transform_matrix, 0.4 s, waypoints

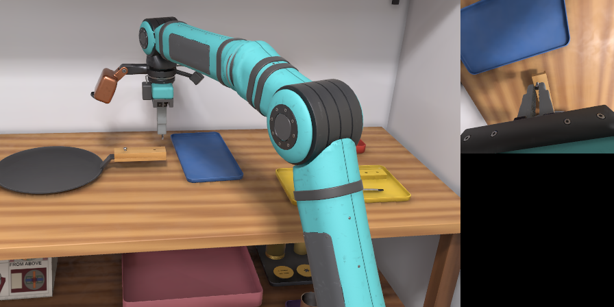R 733 462 104, 1 -1 -100, -97 -24 0, 8. Camera -545 247 636, 91 3 -42, 6 -100 6
matrix: 0.238 -0.971 0.005 0.733 -0.971 -0.238 -0.008 0.462 0.009 -0.003 -1.000 0.104; gripper: 0.008

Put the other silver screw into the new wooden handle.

matrix: 0.244 -0.970 0.003 0.723 -0.970 -0.244 -0.006 0.480 0.007 -0.001 -1.000 0.089; gripper: 0.000
